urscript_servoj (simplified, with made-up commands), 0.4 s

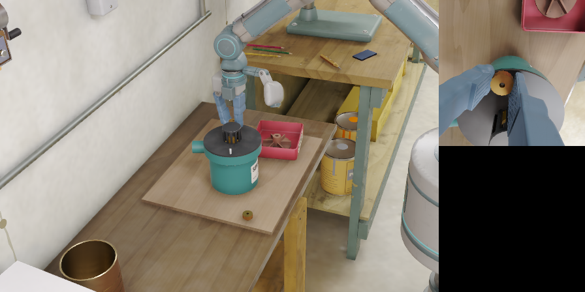R joints -9 42 87 0 51 -82, 640 91 170, -1 -1 -100, -100 -1 1, 24. Torso joints 204. Base. Camera -58 1294 1017, 45 -70 -55, -86 -50 -6
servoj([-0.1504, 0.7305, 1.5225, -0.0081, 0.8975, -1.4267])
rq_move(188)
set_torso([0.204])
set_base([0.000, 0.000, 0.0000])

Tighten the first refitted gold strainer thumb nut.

servoj([-0.1620, 0.7385, 1.5074, 0.0008, 0.8971, -0.5283])
rq_move(254)
set_base([0.000, 0.000, -0.0002])
